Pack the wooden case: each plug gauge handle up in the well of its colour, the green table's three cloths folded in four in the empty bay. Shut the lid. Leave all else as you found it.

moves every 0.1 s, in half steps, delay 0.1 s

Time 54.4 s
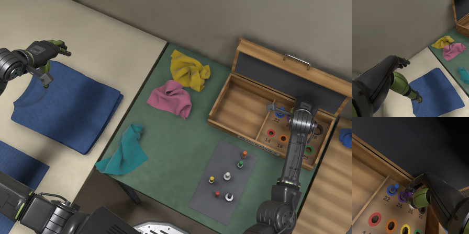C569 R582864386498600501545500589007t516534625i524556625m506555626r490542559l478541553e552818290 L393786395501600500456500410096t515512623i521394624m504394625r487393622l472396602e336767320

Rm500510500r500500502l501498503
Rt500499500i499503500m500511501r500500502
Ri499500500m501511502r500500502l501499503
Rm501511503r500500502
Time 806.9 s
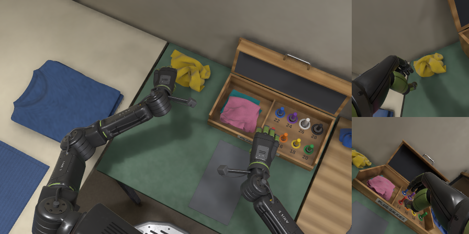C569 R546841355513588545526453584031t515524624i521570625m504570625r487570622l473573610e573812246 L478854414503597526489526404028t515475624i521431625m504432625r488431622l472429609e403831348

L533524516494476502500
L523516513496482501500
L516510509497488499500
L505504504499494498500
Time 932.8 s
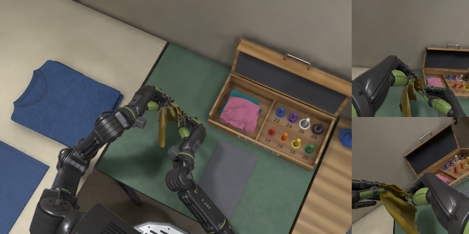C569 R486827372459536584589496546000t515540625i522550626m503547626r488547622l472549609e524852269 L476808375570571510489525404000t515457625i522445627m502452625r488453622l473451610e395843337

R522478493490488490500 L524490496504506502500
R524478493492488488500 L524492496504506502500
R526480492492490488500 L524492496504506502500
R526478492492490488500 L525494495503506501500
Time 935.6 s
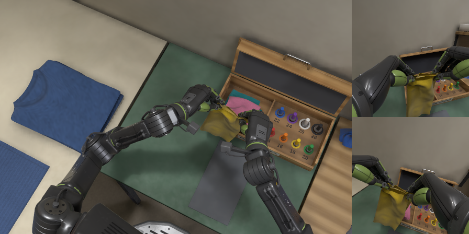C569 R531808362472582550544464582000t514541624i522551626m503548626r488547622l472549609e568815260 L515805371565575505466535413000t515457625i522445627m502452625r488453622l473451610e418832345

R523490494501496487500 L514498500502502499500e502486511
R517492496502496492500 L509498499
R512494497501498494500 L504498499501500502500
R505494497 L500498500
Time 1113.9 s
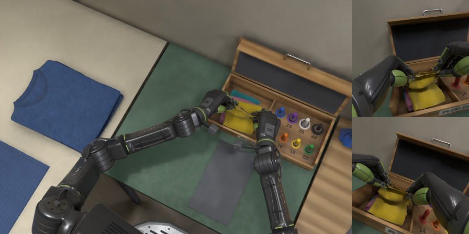C569 R546855381480581556539455580000t514542624i522551626m503548626r488547622l472549609e558832259 L530854390567573512470542414000t515456625i522444627m502452625r488453622l473451610e416839340

R496500498509504496500 L497500499508494494500
R499498498511504498500 L497500499508494494500
R497498499511504498500 L497500499508494494500
R497500499511504498500 L497498499508494494500
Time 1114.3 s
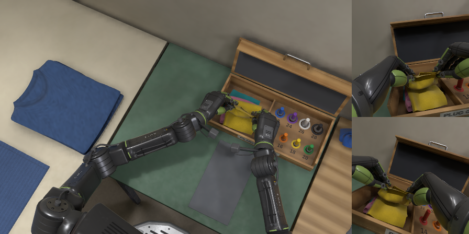C569 R546855382483577562541448575000t514542624i522551626m503548626r488547622l472549609e555837258 L530854390570569518476547415000t515456625i522444627m502452625r488453622l473451610e417842336

R499498498511504498500 L497500499507494495500
R499498498511504498500 L500500500507494495500
R497500499511504498500 L500500500508494494500
R497500499508504497500 L497498499507494495500
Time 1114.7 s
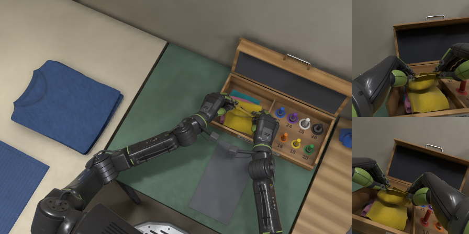C569 R546855382487572568542442570000t514541624i522551626m503548626r488547622l472549609e550842256 L530854391571565525481552417000t515456625i522444627m502452625r488453622l473451610e419846331

R499498498506504498500 L497498499505496497500
L497498499
hold
L497498499
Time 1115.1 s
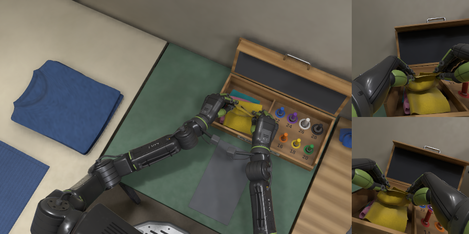C569 R547856382489569572543438566000t514541624i522551626m503548626r488547622l472549609e546846256 L531854391572562529485556418000t515456625i522444627m502452625r488453622l473451610e420848328

hold
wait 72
R498498497 L496498498
R497498495t504526487i497485493m501495496r500504500l500504500 Lt503473487i498519492m502504497r499496500l499497500
R495496493t502506496i499501498m501508499r499512501l499509501 L495496496t501495496i499504497m501493500r499491501l499491500
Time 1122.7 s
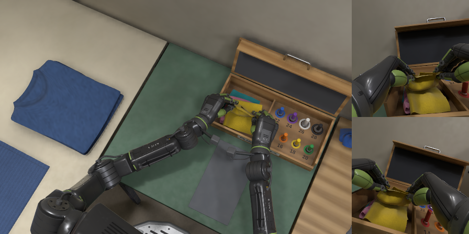C569 R547856382489569572543438566000t514541624i522551626m503548626r488547622l472549609e546846256 L530854391572562529485556418000t515456625i522444627m502452625r488453622l473451610e420848328

R495496493t500489500i498513501m500515500r500516500l500515500 L493496493t500514500i499492499m501485501r499484500l499484500
R494498492t499485501i495515500m501513500r500512500l501515500 L494496492t499517499i498488499m500483500r500488500l500487500
R493498490499500498500t500482502i498514499m501513500r501508499l501511499 L494496492t499519500i498489499m502486500r501492499l500493500
R493496490t500492501i498507499m501506500r500505500 L496496491500500500500t500509500i499495499m501494500r501494500l501495500
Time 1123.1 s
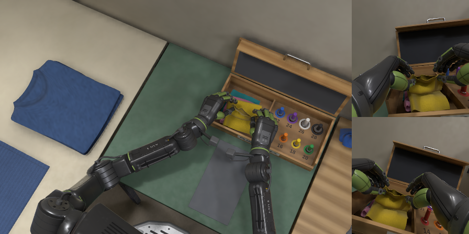C569 R546856381489569572543438566010t515535624i522560626m503561625r487561622l472563610e545846255 L530854390572563529485556418011t515464624i521438626m503439626r487439622l472437610e419848328

R494496492498498501500i499502500 L495496489t500502500i500500499m501500500
R494496492498498501500t500501500 L495496489498500501500i501502500
R494496492m500499500 L494496492
R493498493 L494496492
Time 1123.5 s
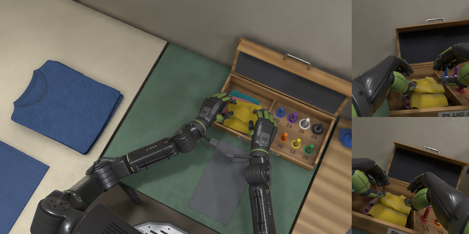C569 R545855379489570571542439567024t515527624i521566625m504567625r487566622l472568609e547846253 L529854388572563529485555418023t515473624i521434625m504434625r488434622l473432610e418849327

R494496492498500501500 L494496492498502501500
R493496490 L494496492
R493496490 L494496492
R494498492499498498500 L494498492
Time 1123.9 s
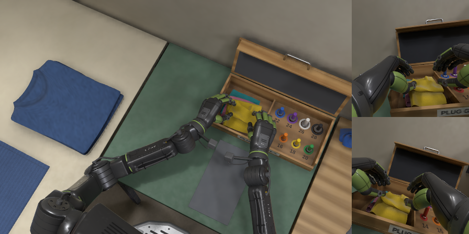C569 R544855377488570570543440567024t515528624i521566625m504566625r487566622l472568609e547846252 L528853387572564528484555418023t515472624i521435625m504434625r488433622l473432610e417849327

R495498493 L494496492
R497496495
R495498496498500501500 L497496495
R496498498
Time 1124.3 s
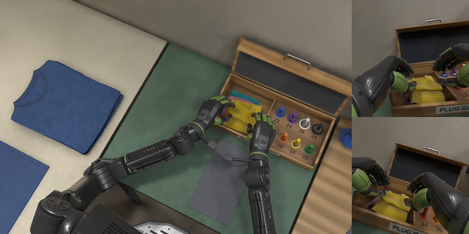C569 R544855376488571570542440568024t515528624i521566625m504566625r487566622l472568609e547846251 L527853385572564528484554418023t515472624i521435625m504434625r488433622l473432610e416850327

L497498499498502501500
hold
L497496499500500500500
hold
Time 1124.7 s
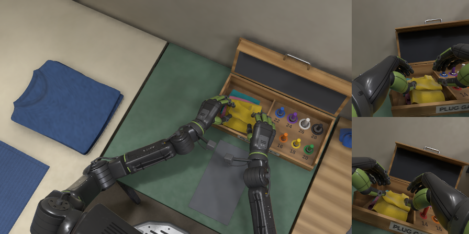C569 R544855376488571569542441568024t515528624i521566625m504566625r487566622l472568609e548846251 L527853385571565527483554418023t515472624i521435625m504434625r488433622l473432610e416849327

R497494495 L497494495
R495492493 L495492493
R495490489497500499500 L493490493498502501500
R494486487496498501500 L490486490
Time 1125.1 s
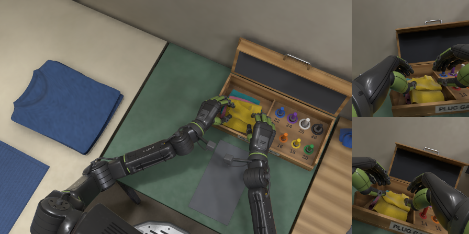C569 R543855376488571569542440568024t515528624i521566625m504566625r487566622l472568609e548846250 L527853385572564527483554418023t515472624i521435625m504434625r488433622l473432610e415850327

R493482486496498501500 L489482488497502502500e485490517
R493482483496498501500 L487484485495504503500
R496480483496498501500e524480493 L487480487497504502500
R499480484496498501500 L485480489496504501500
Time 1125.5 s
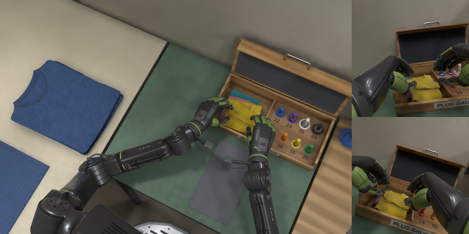C569 R542851372486574566542443571024t515528624i521566625m504566625r487566622l472568609e551843249 L525850382571567523480551416023t515472624i521435625m504434625r488433622l473432610e412848330

R500480483494498502500 L484478491496504501500
R500480483 L481480494497502502500
R501478484496498501500 L481480494497502502500
R503478483496498501500 L482480495497502502500
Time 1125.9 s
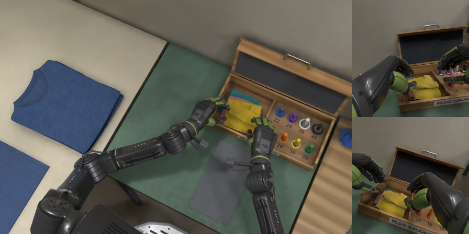C569 R543848369485575564541446573024t515528624i521566625m504566625r487566622l472568609e556839247 L522846380570568521478549416023t515472624i521435625m504434625r488433622l473432610e409847333

R503478483496498501500 L482480495497504502500
R503480483496498501500 L482480495497504502500
R501480487496498501500 L484482494
R501484487 L484484494498502501500
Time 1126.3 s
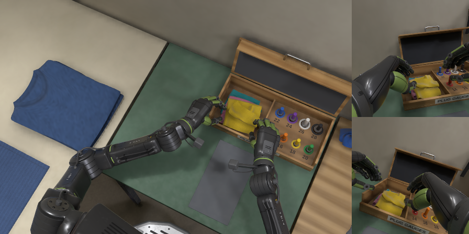C569 R544843365484578561541449576024t515528624i521566625m504566625r487566622l472568609e560835245 L518842379570570517474546415023t515472624i521435625m504434625r488433622l473432610e405845335

R498488489498498501500 L488488496497502502500
R500490493 L492488498
hold
hold
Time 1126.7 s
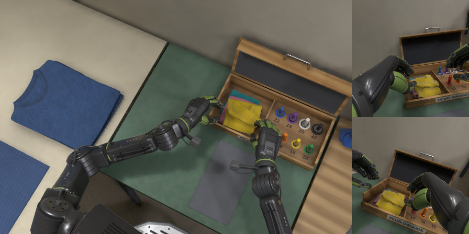C569 R544841363483578560540450577024t515528624i521566625m504566625r487566622l472568609e562833243 L516840378569571515473544415023t515472624i521435625m504434625r488433622l473432610e403843337

hold
R494498502496502498500 L486496497501502502500
R490498507492502496500 L473492496503506505500
R485498513488502493500 L459488497506510508500
R485500517485504493500 L448486499507512510500e443468527
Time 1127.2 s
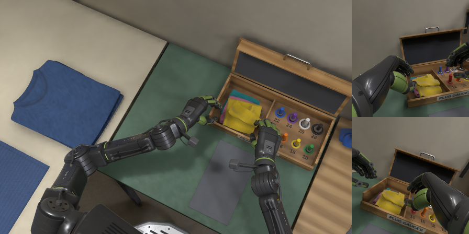C569 R543842364484580557540452578024t515528624i521566625m504566625r487566622l472568609e562832245 L513840378568572515471545416023t515472624i521435625m504434625r488433622l473432610e400842338

R484500519483504492500 L446486498508512512500
R482498517483504492500 L444486497508514512500
R482498517484504491500 L446484496506514513500
R485500517484504491500 L446484496506514513500
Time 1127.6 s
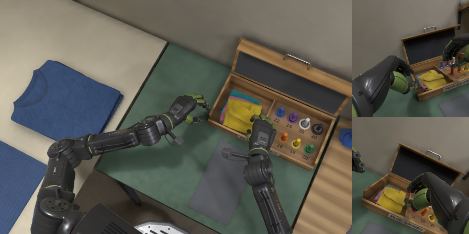C569 R541842368490587547540460582023t515528624i521566625m504566625r487566622l472568609e561831255 L502838378563577513459547422023t515472624i521435625m504434625r488433622l473432610e387836343

R485500517484504491500 L447486497508514512500
R485500517484504491500 L447486497508512512500
R484500516483504492500 L448486495506512513500
R485500517484504491500 L449486493506514513500
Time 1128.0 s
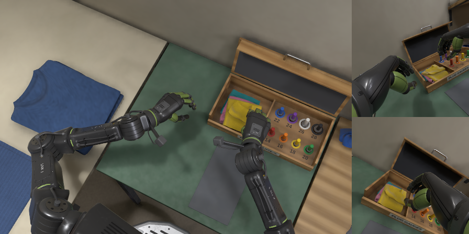C569 R538843371496592538540466585023t515528624i521566625m504566625r487566622l472568609e558829265 L491836378557581512449547428023t515472624i521435625m504434625r488433622l473432610e375827345

R487500513488502493500 L459488497506512508500
R491498508492502496500 L472490498503508505500
L484494499
R499498498499500498500 L496496498501500502500
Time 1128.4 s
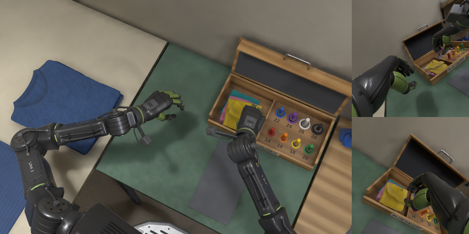C569 R535844375502596527541474588023t515528624i521566625m504566625r487566622l472568609e555827273 L481834377552585511439546435023t515472624i521435625m504434625r488433622l473432610e365819345

hold
L502498496
hold
hold
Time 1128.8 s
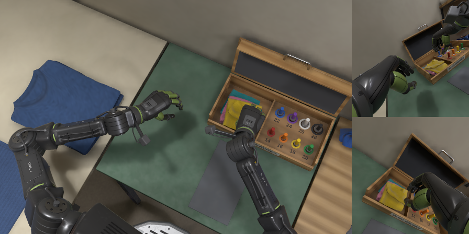C569 R535844375503596527540474588023t515528624i521566625m504566625r487566622l472568609e555827273 L480834377551585512439546435023t515472624i521435625m504434625r488433622l473432610e365819345

R502498499 L502498496
R503498498
hold
L501498497
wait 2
Rt513482500i500510500m500509500r500510500l501511500
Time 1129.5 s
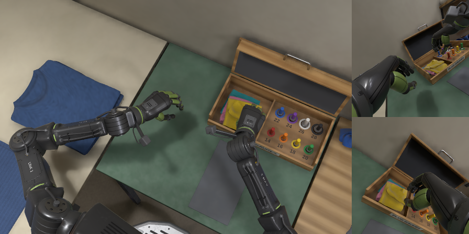C569 R536844375503596527541474588023t515528624i521566625m504566625r487566622l472568609e555827273 L480834377551585512439546435023t515472624i521435625m504434625r488433622l473432610e365819345

Rt512470500i500513501m500510500r501513501l503507500
Rt511471500i500514501m500511501r501513501l503506500
Rt511480498i500514500m500512500r500513500l502503500
Rt512485496i500512499m500512500r500512499
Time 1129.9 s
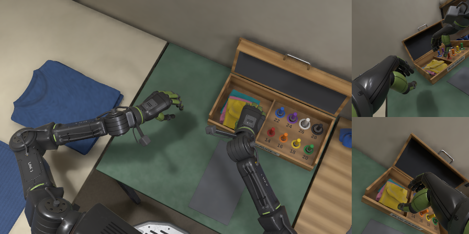C569 R536844375503596527541474588059t526502625i521578626m504575626r488578623l475576609e555827273 L480834377551585512439546435023t515472624i521435625m504434625r488433622l473432610e365819345

Rt512486495i500509499m500511499r499510499
Rt512488495m500508500l500502501
Rt513493495
Rt515498495r500501500l499503500
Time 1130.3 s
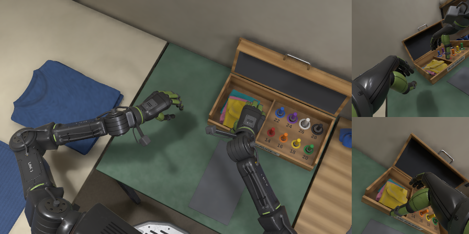C569 R535844375503596527541474588090t541484620i521590625m504589625r487590622l475579610e555827273 L480834377551585512439546435023t515472624i521435625m504434625r488433622l473432610e365819345

Rt517500494l499505500
Rt516502494
Rt515502494l499504499
Rt506513501l499507498
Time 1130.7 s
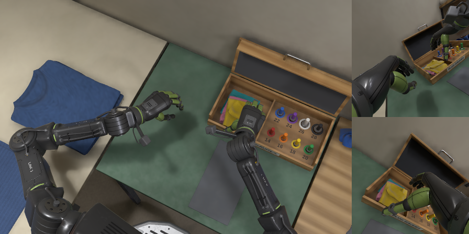C569 R535844375503596527541474588093t561483613i521591625m504591626r487591622l474585610e555827273 L480834377551585512439546435023t515472624i521435625m504434625r488433622l473432610e365819345

Rt511525498
Rt509535500l500503500
Rt501537502l499502499
Rt495537498
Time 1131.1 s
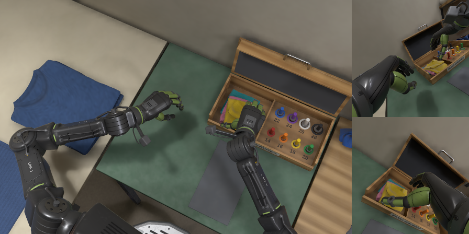C569 R535844375503596527541474588076t572500612i521591625m504591626r487591622l473592608e555827273 L480834377551585512439546435023t515472624i521435625m504434625r488433622l473432610e365819345

Rt493537493
Rt492536488
Rt488532485
Rt484528483
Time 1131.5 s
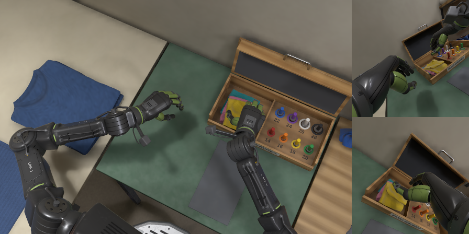C569 R535844375503596527541474588025t569551606i521591625m504591626r487591622l473589609e555827273 L480834377551585512439546435023t515472624i521435625m504434625r488433622l473432610e365819345

Rt484522482
Rt488515483
Rt494509488
Rt499505492
